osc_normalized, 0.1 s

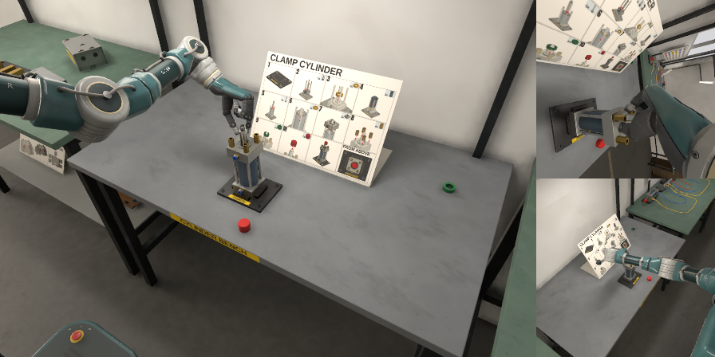R 638 -364 194, -39 -31 -87, 62 -78 0, 2, tips 15 35 124, 16 58 125, 7 45 63, -10 43 56, -22 42 51. Base. Camera -12 -885 771, 61 42 -67, 53 -85 -6

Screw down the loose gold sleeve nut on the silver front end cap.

[0.000, 0.002, -0.002, 0.001, 0.001, 0.049, 1.00, 0.000, -0.008, 0.004, -0.001, 0.006, 0.001, 0.000, 0.000, 0.000, 0.000, 0.000, 0.000, 0.000, 0.000, 0.000, 0.000, 0.000, 0.000]
